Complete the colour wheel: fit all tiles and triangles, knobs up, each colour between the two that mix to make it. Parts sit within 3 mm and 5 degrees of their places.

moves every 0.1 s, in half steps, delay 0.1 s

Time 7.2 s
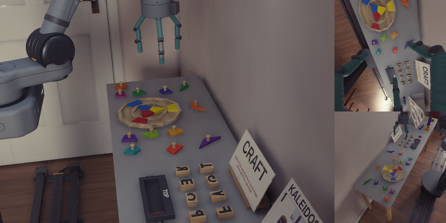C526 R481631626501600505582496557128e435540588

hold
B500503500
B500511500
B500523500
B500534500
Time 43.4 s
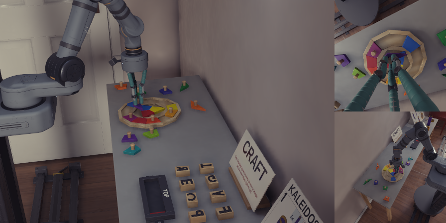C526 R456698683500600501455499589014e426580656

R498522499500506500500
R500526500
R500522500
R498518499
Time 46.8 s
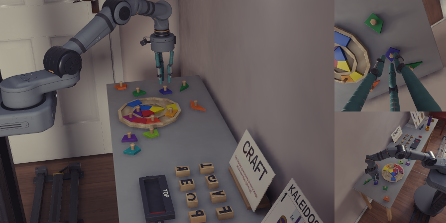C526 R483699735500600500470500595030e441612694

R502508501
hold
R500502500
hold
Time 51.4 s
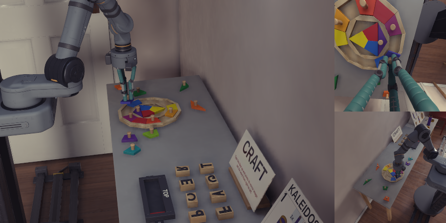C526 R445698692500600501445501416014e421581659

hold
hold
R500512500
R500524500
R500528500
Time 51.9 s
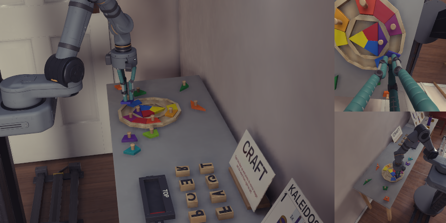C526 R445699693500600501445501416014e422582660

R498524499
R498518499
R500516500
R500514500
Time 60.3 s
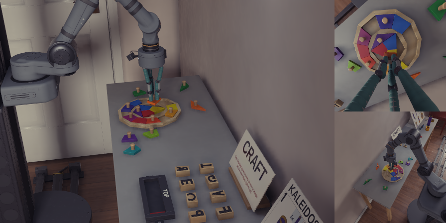C526 R473696681500600502476498597014e430583678

R532502440498546499500
R520500465498528499500
R510504485498514499500
R504508497
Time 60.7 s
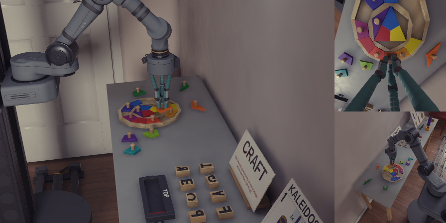C526 R481697667500600501515499599014e435587671

R502508501
R499506502
R499504502
hold
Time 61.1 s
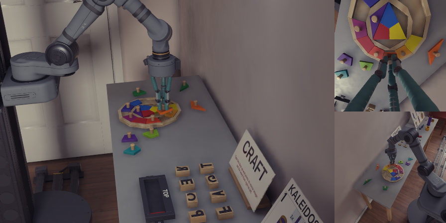C526 R481698667500600501516499599014e436588671

hold
hold
R501510498500494500500
R500522496500490500500
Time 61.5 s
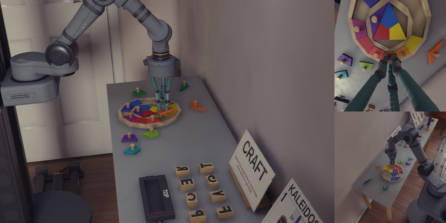C526 R481699667500600501515499599014e436588671

R500526496
R501522498
R500518500
R500516500
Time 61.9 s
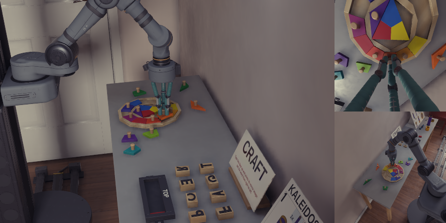C526 R481704666500600501511499599014e438590670

R500514500
R500512500
R499508502
hold
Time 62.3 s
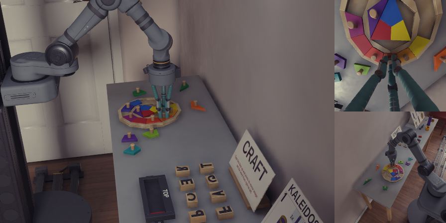C526 R481707666500600501511499599014e440591670

hold
R500502500500500500511
hold
hold
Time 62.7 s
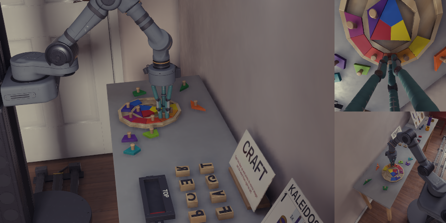C526 R481707666500600501512499599015e440591670

R500502500
hold
hold
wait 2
R498482499500498500505
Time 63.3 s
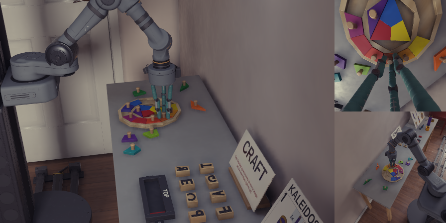C526 R481707666500600501511499599024e440591670

R497462496
R494456486500498500500
R487462469500496500500
R475476438500494500500
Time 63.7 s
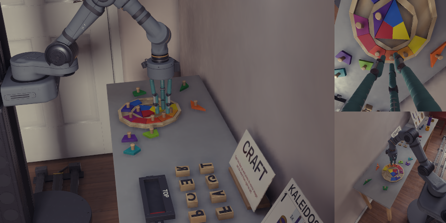C526 R480699664501600501510499600030e436588670

R462490414
R459500408499496502500
R463504417499496502500
R473506442500496500500
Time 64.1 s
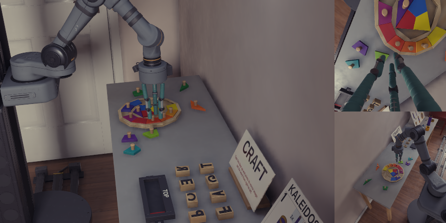C526 R473697646500600500506500600030e430586660

R484508465500498500500
R493510483
R498510495
R500508500
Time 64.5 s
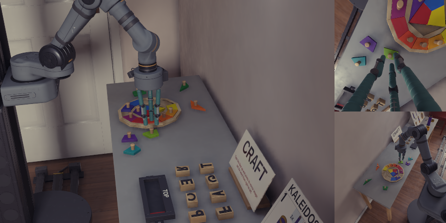C526 R470699640500600501504499600030e428586654

hold
hold
hold
R500514500
R499526497500500500493
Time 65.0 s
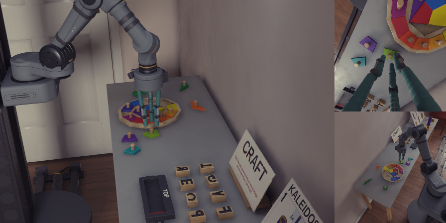C526 R470700640500600500505500600030e429586654

R499534497
R501534498
R500528500
R500520500
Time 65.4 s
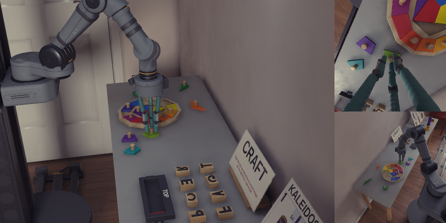C526 R470707639500600500505500600023e432590653

R500510500
hold
R500502500500500500490
R500502500500500500490
